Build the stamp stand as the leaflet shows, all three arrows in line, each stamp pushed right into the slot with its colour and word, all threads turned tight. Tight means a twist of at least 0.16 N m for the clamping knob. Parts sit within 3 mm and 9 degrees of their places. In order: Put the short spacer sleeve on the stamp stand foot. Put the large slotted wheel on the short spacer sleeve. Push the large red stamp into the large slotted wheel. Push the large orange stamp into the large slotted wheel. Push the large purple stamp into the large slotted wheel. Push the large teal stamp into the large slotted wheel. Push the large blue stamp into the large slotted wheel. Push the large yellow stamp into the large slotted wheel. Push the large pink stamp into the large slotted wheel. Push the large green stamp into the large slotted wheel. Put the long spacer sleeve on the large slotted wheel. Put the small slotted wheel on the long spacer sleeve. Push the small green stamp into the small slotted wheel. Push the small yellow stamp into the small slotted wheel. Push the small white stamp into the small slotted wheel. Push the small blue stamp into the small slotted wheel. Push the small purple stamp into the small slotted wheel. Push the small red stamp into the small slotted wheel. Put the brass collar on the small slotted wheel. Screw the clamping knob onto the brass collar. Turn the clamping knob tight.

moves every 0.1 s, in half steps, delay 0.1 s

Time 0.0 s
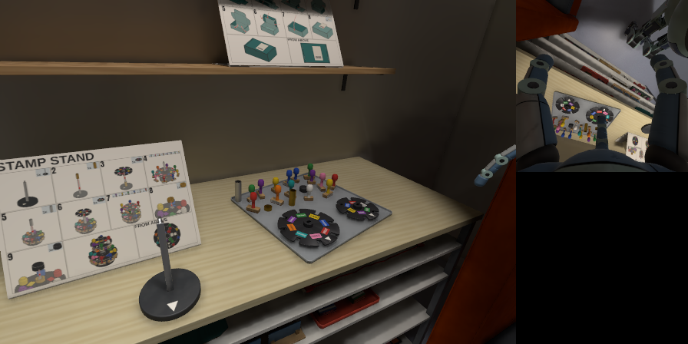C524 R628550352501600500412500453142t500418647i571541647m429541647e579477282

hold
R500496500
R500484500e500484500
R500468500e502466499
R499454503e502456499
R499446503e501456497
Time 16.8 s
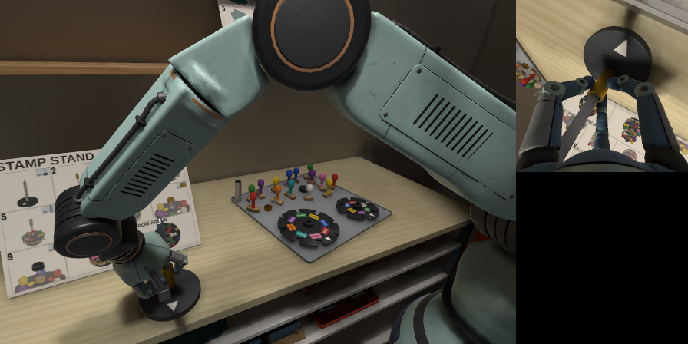C524 R451603350514586549404525485021t500479646i514508645m484509646e508493320

R500510500t500501500i499500500m502499500
Rt500499500i501501500m499500500
Rt500497500i503502500m498501500
Rt500495500i505502500m496503500
Rt500495500i508504501m494504500
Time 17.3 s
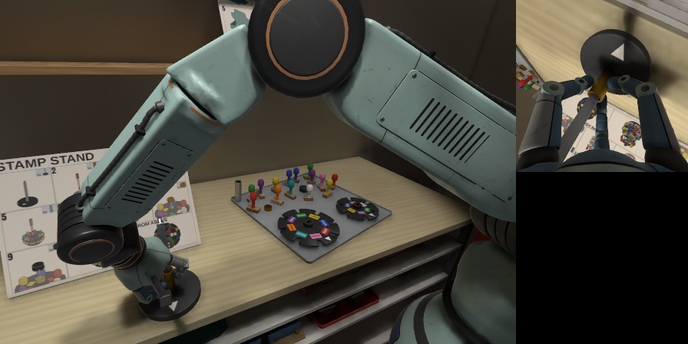C524 R451604350514586549404525485027t500476646i517510645m481510646e507494320

hold
Ri504503501
hold
hold
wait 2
R499488492t500498500i502501500m498501500
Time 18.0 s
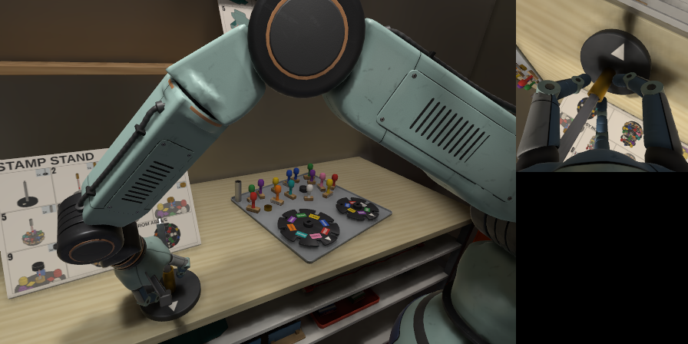C524 R451604350514586549404525485038t500473646i523513646m476514646e507493320

R497474480498500501500
R500456466496500500500m499501500
R509444456494500500500
R534438455493500503500
R565442463491500504500
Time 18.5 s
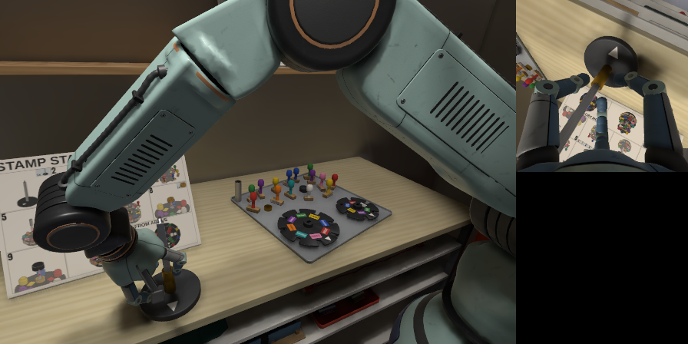C524 R454592341513588545404523484042t500471646i525514646m475515646e514483316

R591460487488500502500
R609478517488500502500
R611490546486502503500
R604494566486502503500
R594494578486500503500
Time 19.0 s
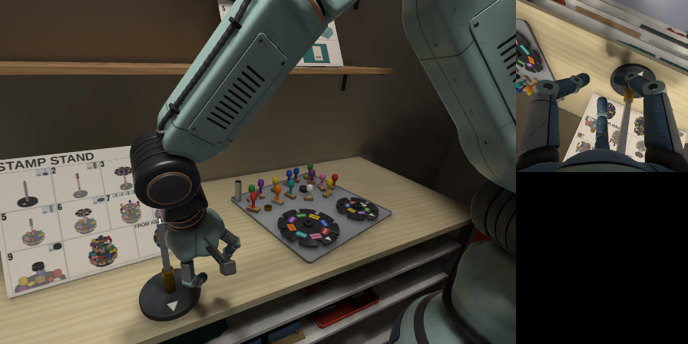C524 R481586347509593535403517481042t500471646i525514646m475515646e535464323

R584494586484500504500
R578496594484502504500
R575498598484502504500
R573500596486500503500
R573504596486500503500
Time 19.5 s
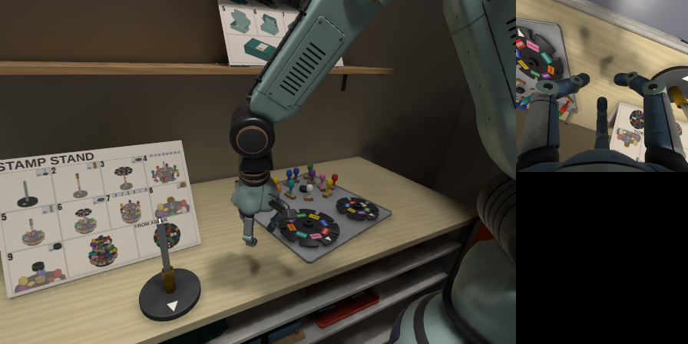C524 R503585372505598520403510479042t500471646i525514646m475515646e550458336

R575510596486500503500
R578514593487500505500
R578520588489500504500
R580526587488498502500
R579534585490498502500
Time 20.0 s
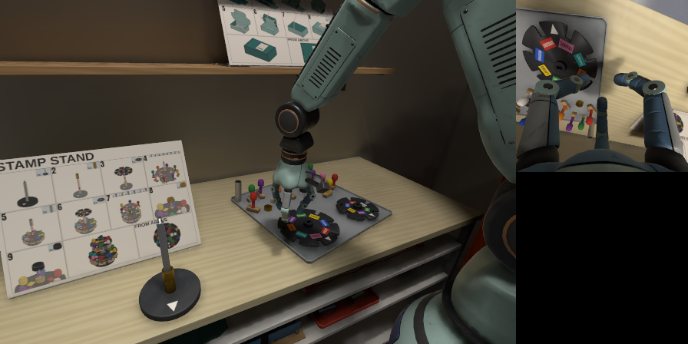C524 R525590397501600506402502479042t500471646i525514646m475515646e558460350

R575542579493500503500
R565550565493500503500
R550552547494500500500
R530546529
R514538514500500500500
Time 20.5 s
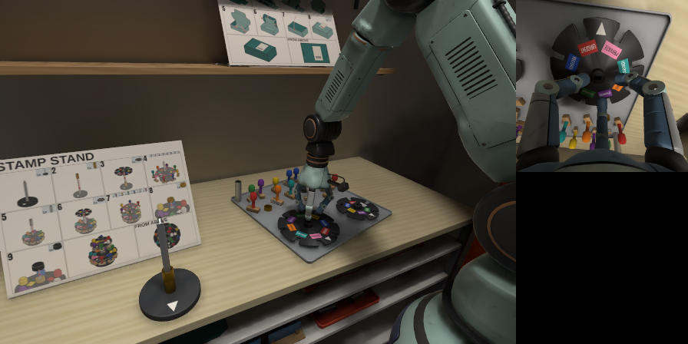C524 R540603412499600499402499479042t500471646i525514646m475515646e560469367

R503520503
hold
hold
hold
hold
R499516498
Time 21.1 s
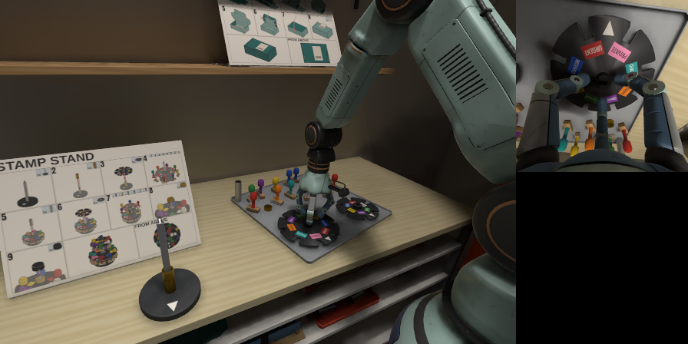C524 R541606413499600499402499479042t500471646i525514646m475515646e560470369

R499532496i501500500
R497536497t500504499i495497498m506496498
R497530499500498500500t500502500i498499500m502499500
R500518500t500505499i493496498m507496498
Rt500510497i487493495m514492494
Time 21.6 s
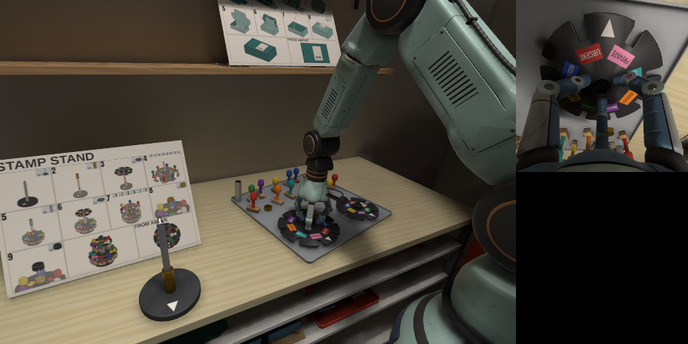C524 R540612412499600500402499478035t500474645i522512645m478513645e558474373

Rt500515494i482489490m519488490
Rt500511495i486492492
Rt500510497i484493493m518490492
hold
R501506497
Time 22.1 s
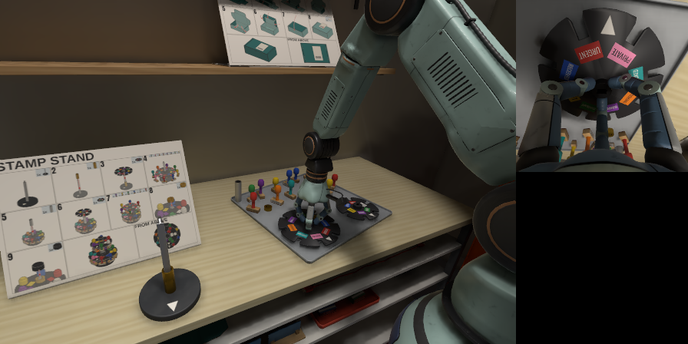C524 R540612413499600500402499478024t500481643i517509643m481511644e558475373

Rt500509496
R501504497
R498492494
R490474491
R472450483
R454434468
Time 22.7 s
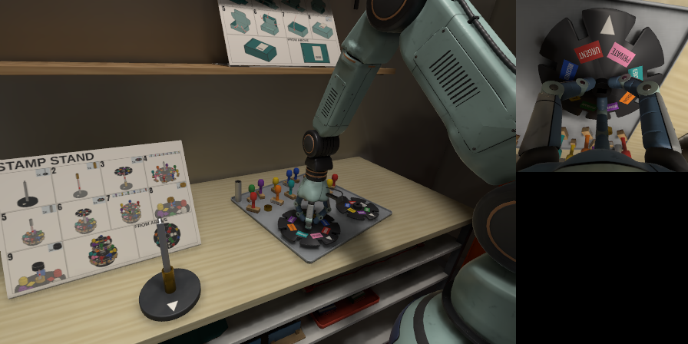C524 R538609411499600499402499478024t500481644i517508644m481511645e558471368

R434426456498502501500
R425426449
R420428447500504500500
R417430444500506500500
R417434444498506501500
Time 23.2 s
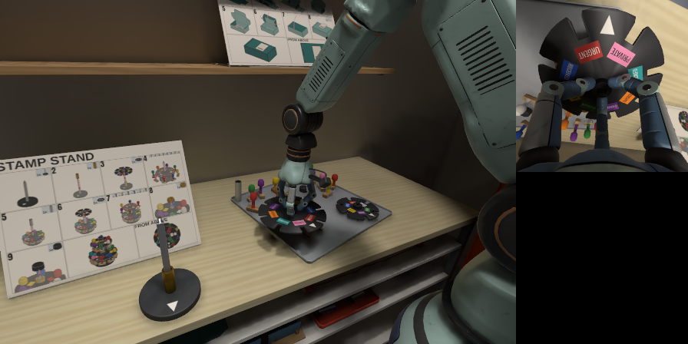C524 R519589398499600500402499481024t500481644i517508644m481511645e556461351

R417434444498506501500
R416434442498508501500
R416436442498510501500
R417436444498510501500
R418436441500508500500i483494492
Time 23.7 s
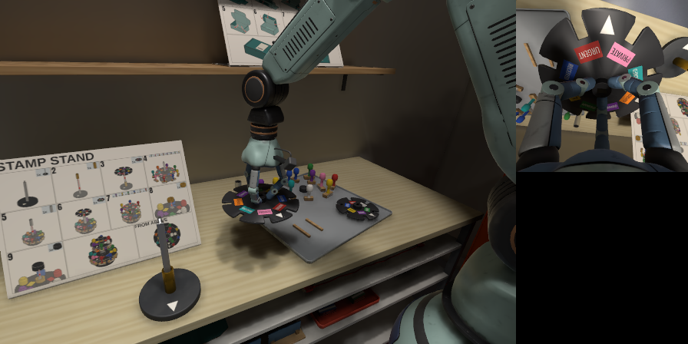C524 R496571382500600500401499489024t500481644i517508644m481511645e554458340

R417438439501508502500
R415442438499508503500
R412454437498508501500
R409466434498508501500
R407484435498506501500
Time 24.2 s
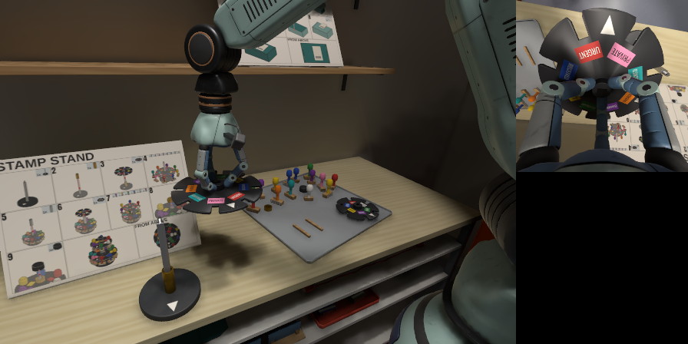C524 R473556365499600500400499497024t500481644i517509644m481511645e546460334

R411502440500504500500
R428520452
R449530466499502503500
R471532481
R489528493m519491490
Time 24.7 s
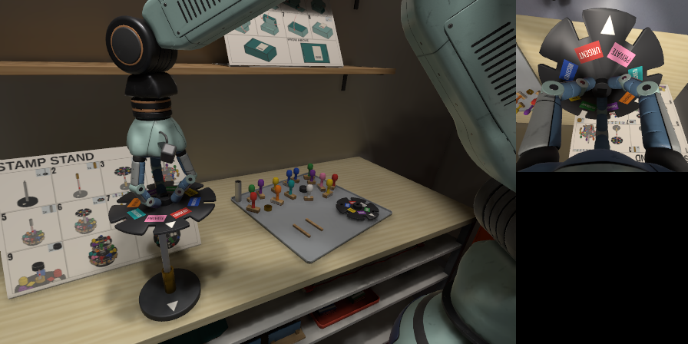C524 R453559352499600500400499500024t500481644i517509644m481511645e533467332

R497516499
hold
hold
R500504500503502501500
R499510498503504503500
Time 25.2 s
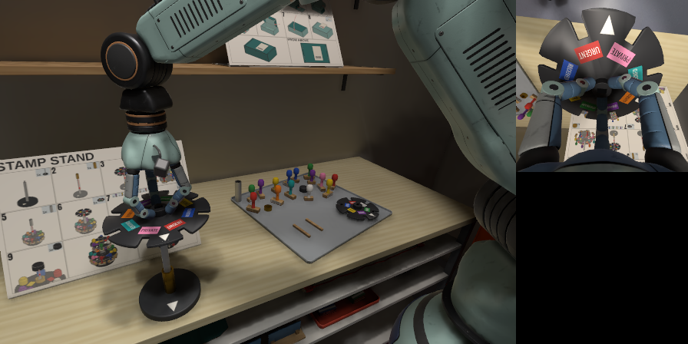C524 R452563351498600500400498501024t500481644i517509644m481511645e532468332

R499516498
R499520498
R500524500
R500528500
R500538500
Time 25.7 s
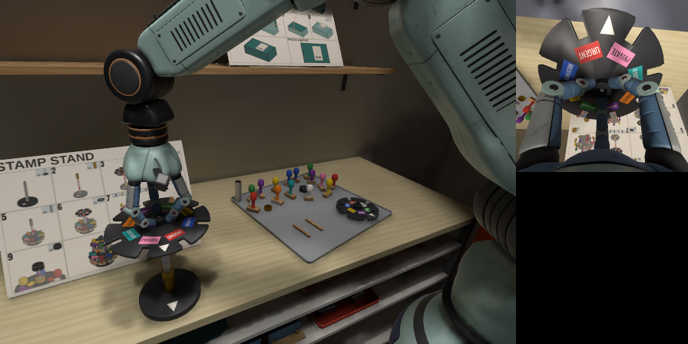C524 R452569351497600501400497502024t500481644i517509644m481511645e530469332

R500550500
R501556502
R503554503
R504538505
R505524507502502499500
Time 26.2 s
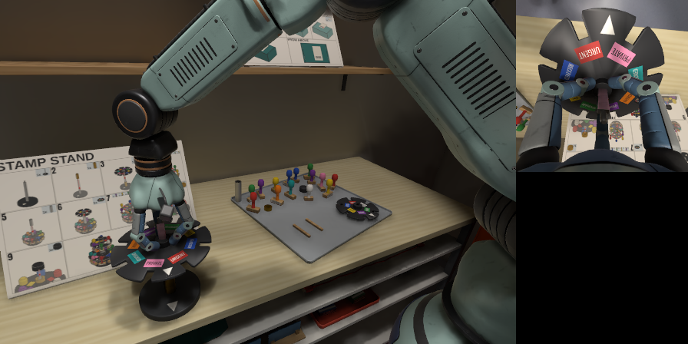C524 R452583351497600501400497502024t500481644i517509644m482511645e526474334

R505514507506502498500t500508497i484495492m517490491
R504512505511500494500t500507497
R503514501517500487500m516490491
R500514500523500483500i485496493m515491492
R500512500525500482500
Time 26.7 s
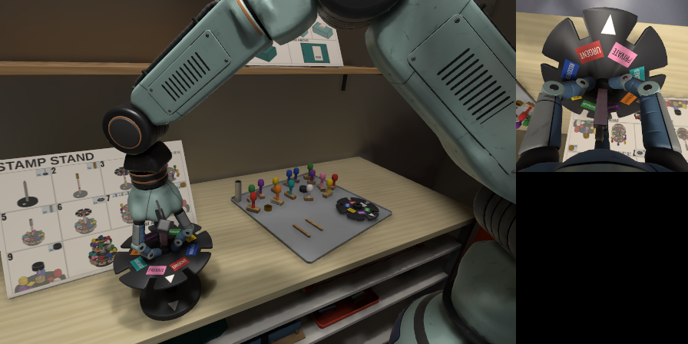C524 R452585351505599513400505502024t500481644i517509643m482512645e522477331

R502510499527500481500i484496494m516490491
R502514499527500481500t500509496i484495494m518490490
R499516498527500481500i485496495m519490489
R500522500525502482500i487496497m520490489
R503528501521502483500t500511495i488494497m519490490
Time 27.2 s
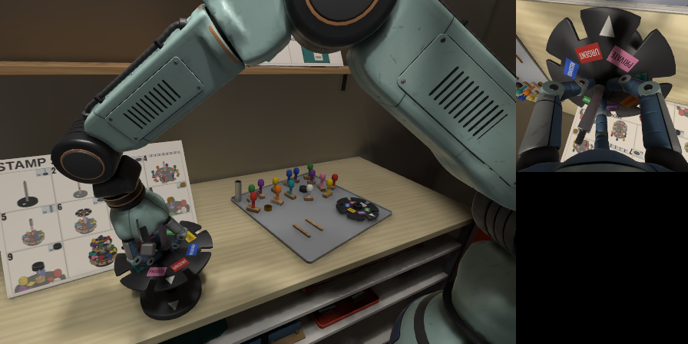C524 R452585350519592535402518506024t500479645i514507639m479510646e514484324

R504540505
R505552509i491495499
R508560510
R508564510504500494500t500510496i495498500m518494492
R493504503500500500500t500503499i499500500m507498498
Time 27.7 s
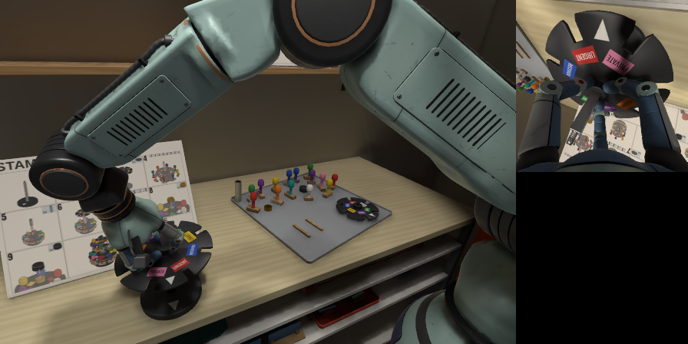C524 R451586350522590539402521506023t500478644i509505637m475508646e511487322

Rt500500501i502501501m501501501
Ri502501500m502500500
hold
hold
hold
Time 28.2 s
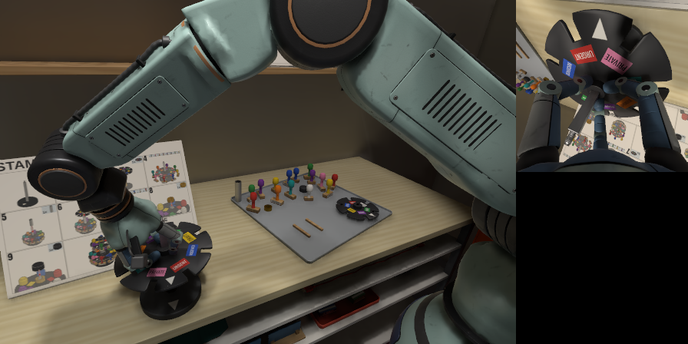C524 R450586350521590538402521506026t500476645i510505637m475509647e512487323

hold
Rt500503499
Rm502499499
Rt500504499i502501501m503499499
R501500502t500499501i513508509m504503500
R501498504t500505499i505504506m512498496
R502494506501500497500t500511496i496498501m519492492
R502494506t500515493i488494495m520488489
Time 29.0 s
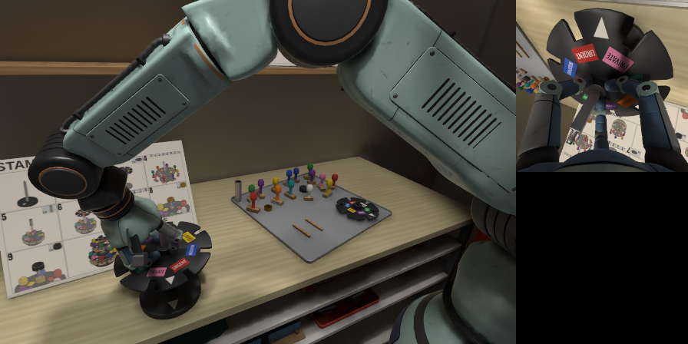C524 R450586350521590539402520506025t500477646i513507641m479511646e512487323

R502492506503500497500t500511495i490495495m514488492
R505488507t500512495
R505486509t500510496i490495495m512489493
R505488509503500497500t500505498i493497497m512495494
R505490507t500500499i495498498m509497496
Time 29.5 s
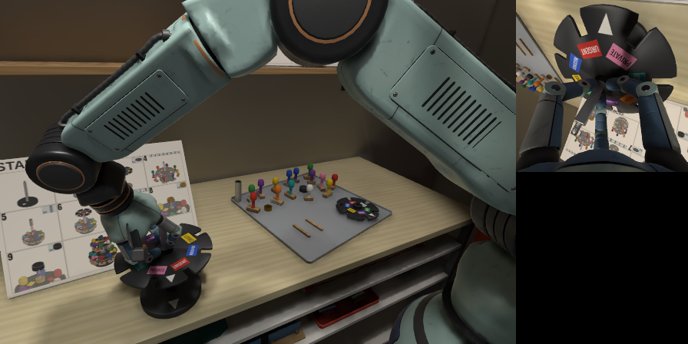C524 R451584352523589540403522507017t500485643i514508643m484507644e513486323

R504492505t500491504i507504504m493507504
Rt500490505i507505505m490508505
Rt500491504i507505504
Rt500498501i503502502m497502502
Rt500502500i499500500m500499500
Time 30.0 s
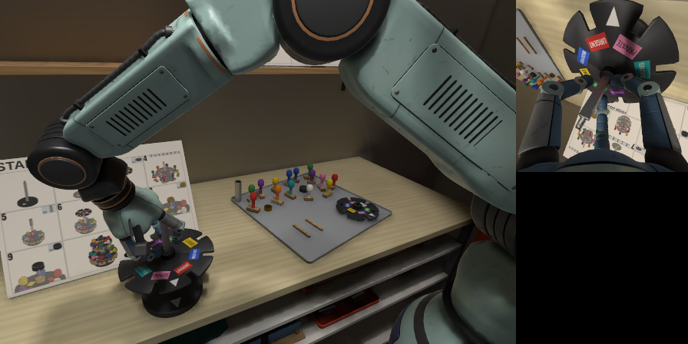C524 R452582353524588540403523507034t500475647i522513648m479513647e513486323

Ri498499499
hold
R499498498t500497499i502501499m498501499
R495486491m498501500
R487470483498498501500i502501500
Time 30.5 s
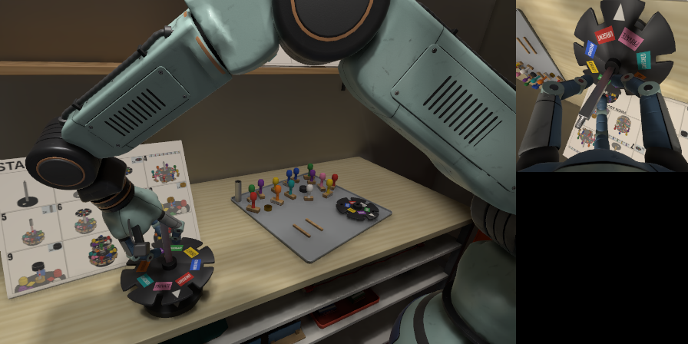C524 R451581352524588541403523507034t500475646i522513647m478512646e513485323

R482452475496498501500
R477436474494498502500
R479422489493496503500
R487418516491494504500
R507436557488494502500
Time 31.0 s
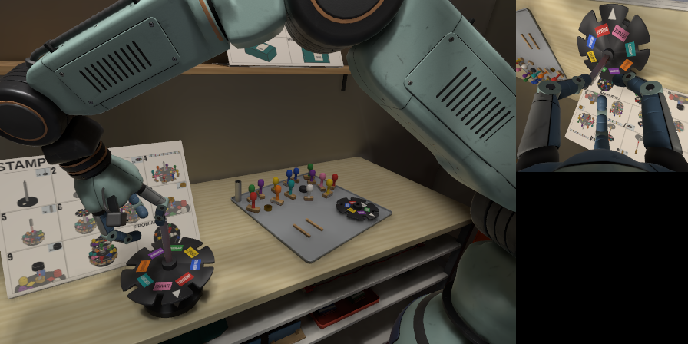C524 R446563349520591536402521502036t500474646i523513647m478513647e516481322

R526460591488494502500
R540484605487492505500
R551502607485492506500
R558512602486492508500
R562520601488490507500
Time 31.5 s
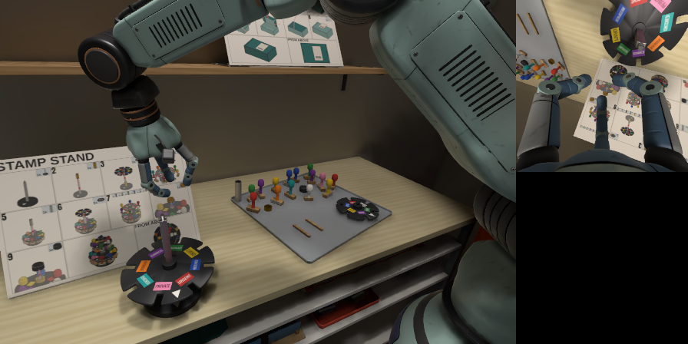C524 R457559375514596525402516492036t500474646i523513647m478513647e528473336

R563526600488490507500
R562530596486492508500
R564534596486492508500
R563536594488490507500
R564540596488490507500
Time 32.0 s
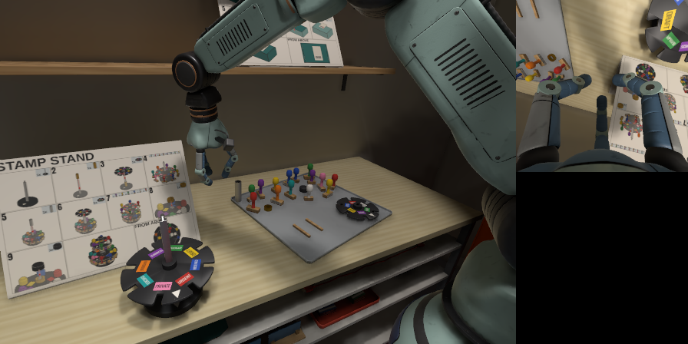C524 R476569405505599511402507481036t500474646i523513647m478513647e537471350

R559542593489492506500
R558546596489492506500
R556548592491494505500
R554554586493494505500
R545558575495496504500
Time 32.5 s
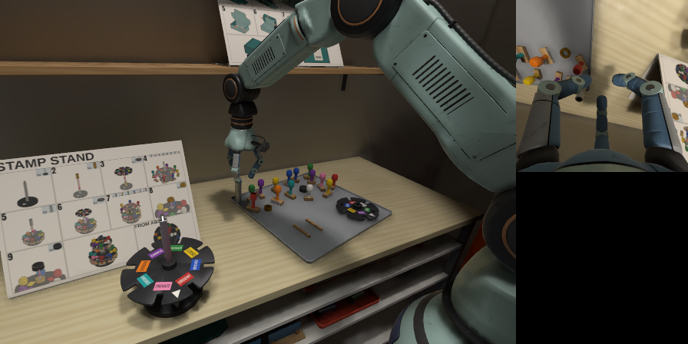C524 R491581427500600502403500474036t500474646i523513647m478513647e541480367

R535558557
R523554538500498500500
R512544521
R506532511
R503516501
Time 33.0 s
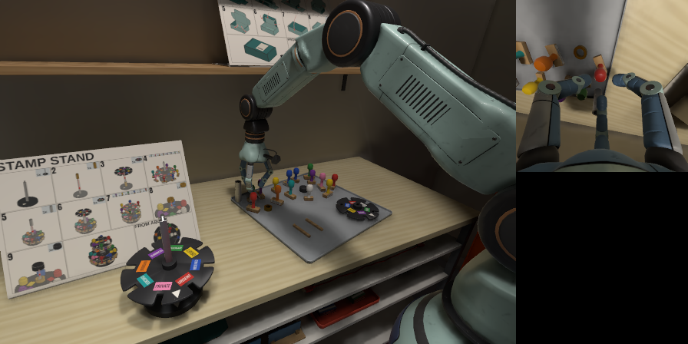C524 R496594437499600501404499473036t500474646i523513647m478513647e541488376

R500504500
hold
hold
R500516500t500501501
R502530499498502501500i499499500m501500500
R502536499t500503499i494497498m506497498
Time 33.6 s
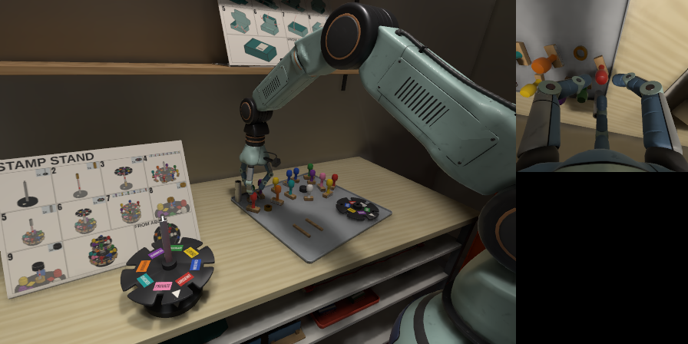C524 R496597437499600501404499473036t500474647i523513647m478513647e541490377

R500530500t500501500i499499500m501499500
R500518500t500501500i499500500
Rm499501501
Ri501500500
Rt500505500i496498500m505498500
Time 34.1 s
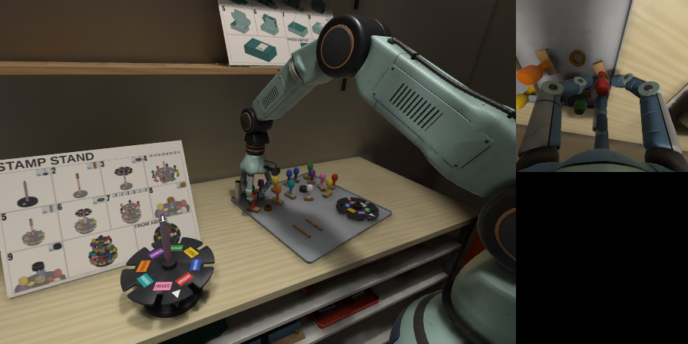C524 R497602437499600500404499474031t500476647i520512646m479512647e540492378

Rm505497500
Rt500505500i496498500m505497500
Rt500505500i496497500m504497500
Rt500502499i498498499m503498498
Rt500505497i493496496m508495495
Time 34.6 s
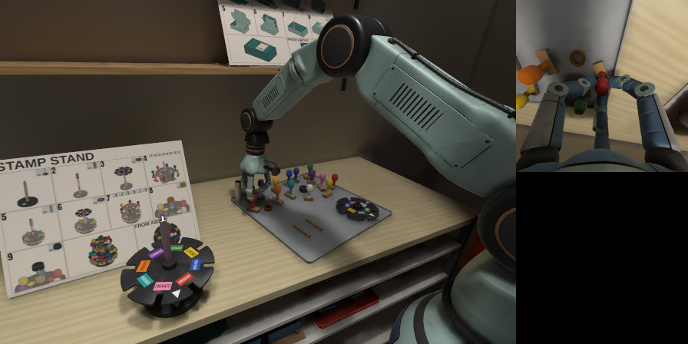C524 R497602437499600500404499474021t500482647i516510647m484509647e540492378

Rt500509495i489493493m512493492
Rt500510495i488493493m512493493
Ri489494494
Rt500509496m511494495
hold
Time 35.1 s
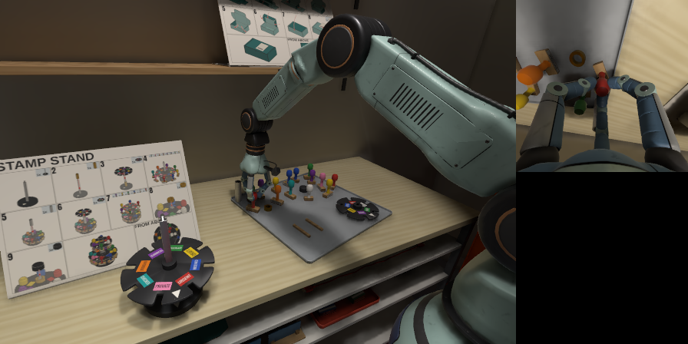C524 R497602437499600500404499474019t500482646i515509645m486508646e540492378

hold
R498484494
R498468488
R496460472
R494458455
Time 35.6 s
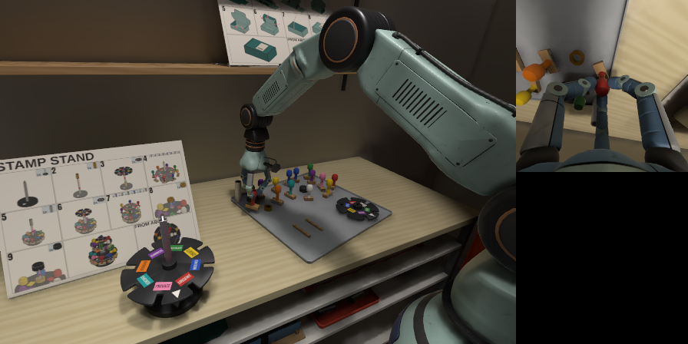C524 R496597434499600500404499474019t500482646i515509645m485508646e541488375

R493462447499508498500
R492468439499516498500
R489470419497530499500
R485470399497542499500
R486472390500552500500t500510496i488493494m512493494
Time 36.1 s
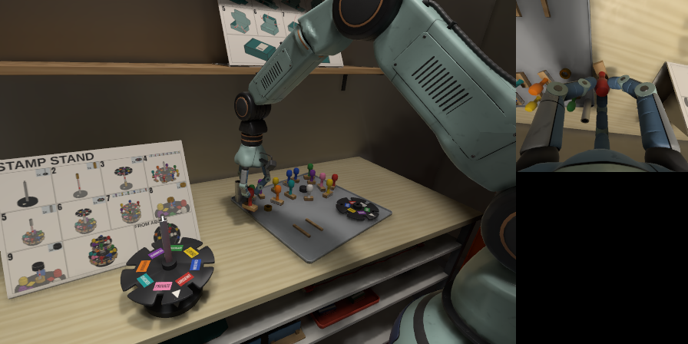C524 R493588413499600500400499495019t500482646i515509645m485508646e542475362

R487476385500560500500t500511495i487493493m514492493
R488480385497564499500
R488482385497568499500
R488484383497572499500
R488486383497574499500
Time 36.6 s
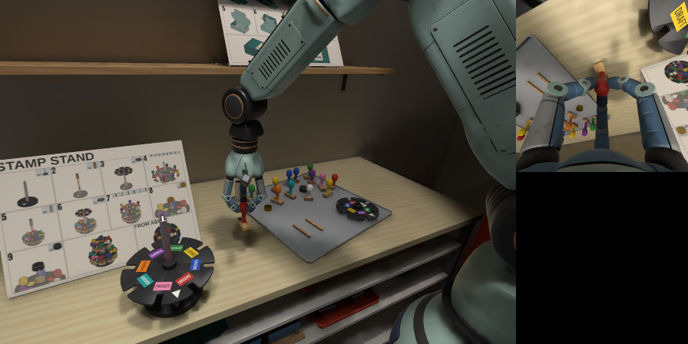C524 R490582381500600501416499554019t500483646i515509645m486508646e545463344

R486490383497574499500
R484496384498572501500
R478506384498570501500
R470516387496566500500
R460530400496558500500
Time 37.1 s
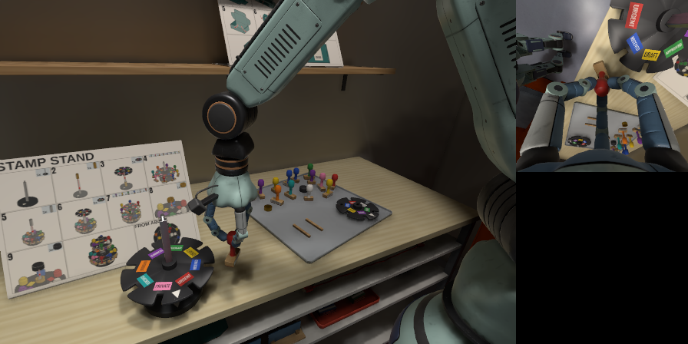C524 R484582349500600501468499595019t500483646i515509645m486508646e545460332

R453540415498550501500
R454546440500538500500
R459544464498526501500
R470536488498516501500
R479524501498510501500
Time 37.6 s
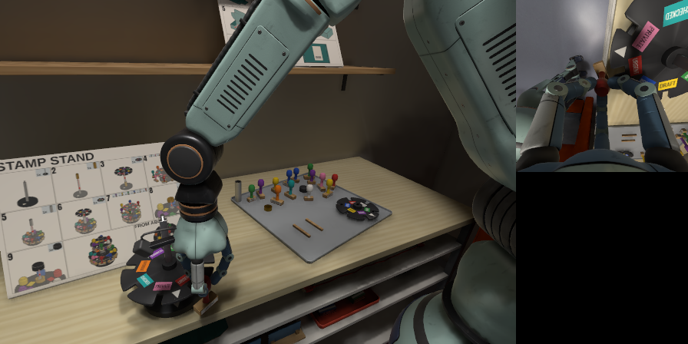C524 R473593335500600500499500600019t500483646i515509645m486508646e532467328

R491514504
R496504501
R500500500501500502500
hold
hold
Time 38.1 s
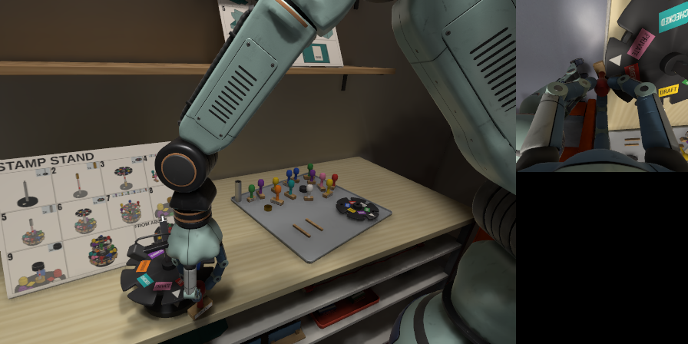C524 R472595336499600500502500600019t500483646i515509645m486508646e531468328

R496502506
R492502512502500499500
R487502516
R481502518
R482502515
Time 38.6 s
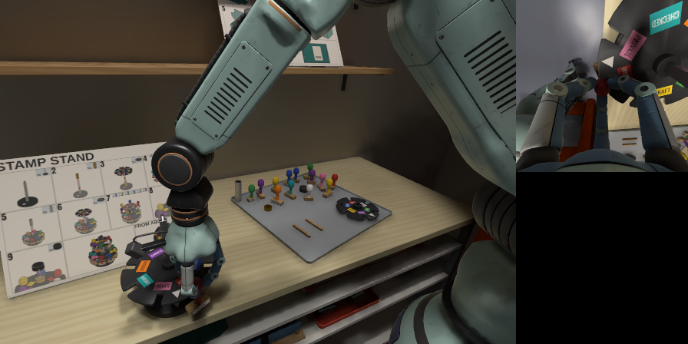C524 R469595339500600501502499600019t500483646i515509645m486508646e529470330

R489502511t500508496i490494495m510494495
R496502506t500503499i496498499m504498499
Rt500499500i501501500m499501500
Rt500497500i503502500m497502500
Rt500495500i504502500m496502500
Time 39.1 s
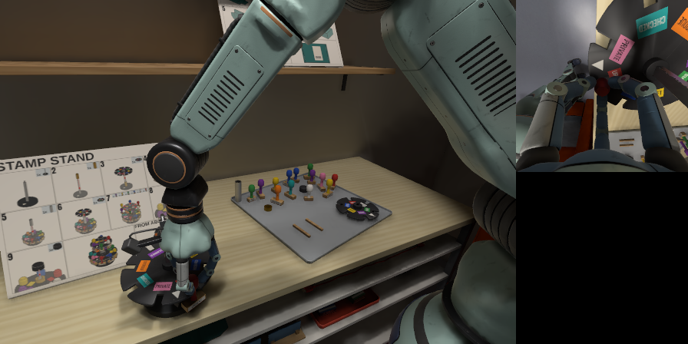C524 R468596340500600501502499600023t500481646i517510646m484510647e528471330

Rt500493500i506503500m493504500
Rt500495500i504502500m495503500
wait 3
Ri501500501
hold
hold
R501488504
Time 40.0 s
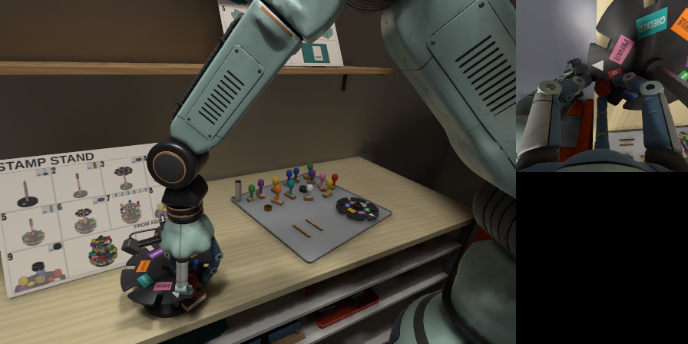C524 R468596340500600501502499600036t500474646i523513647m478513647e528471330

R504474509
R511466524
R521462539
R532460561500504500500
R539462579500508500500
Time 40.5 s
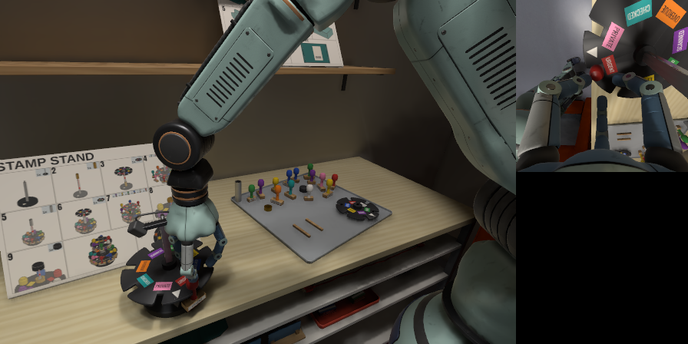C524 R471588347499600501502499600036t500474646i523513647m478513647e535466333

R545468592500510500500
R548474597500512500500
R548480599502514499500
R548484599502516499500
R546486600502518499500
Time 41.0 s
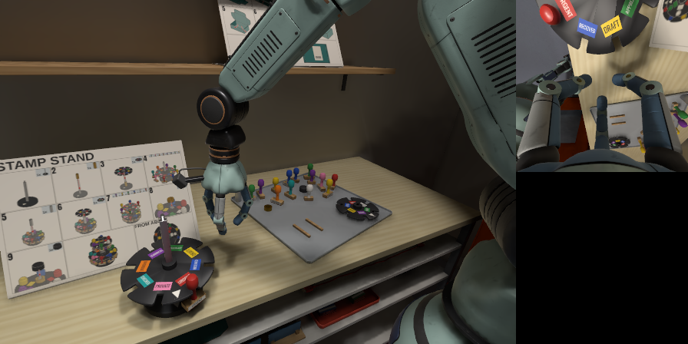C524 R484580373499600500513500599036t500474646i523513647m478513647e545463342

R546488605502518499500
R545492603500518500500
R545494603500518500500
R545496603502518499500
R544500601502518499500
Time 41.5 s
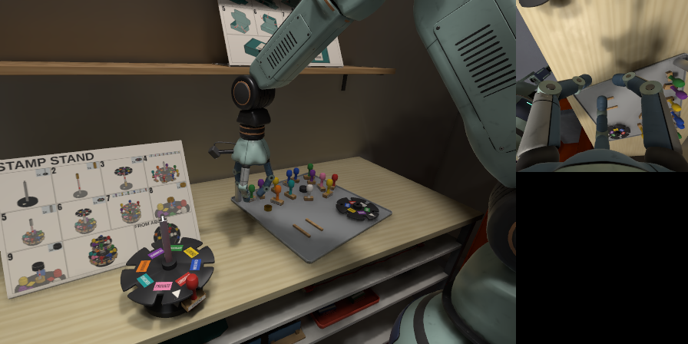C524 R497578401499600500530500595036t500474646i523513647m478513647e549465353

R545504603502518499500
R544508605502518499500
R543514603502516499500
R544522601502514499500
R543534597502514499500
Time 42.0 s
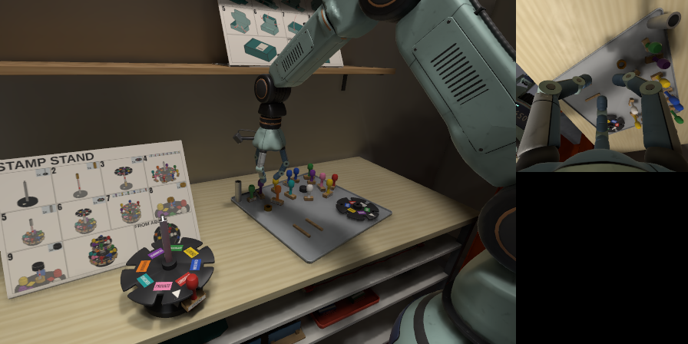C524 R509580430499600500545500589036t500474646i523513647m478513647e551474369

R538544590502512499500
R531548572500508500500
R524548551503504501500
R513542529503502501500
R506532515
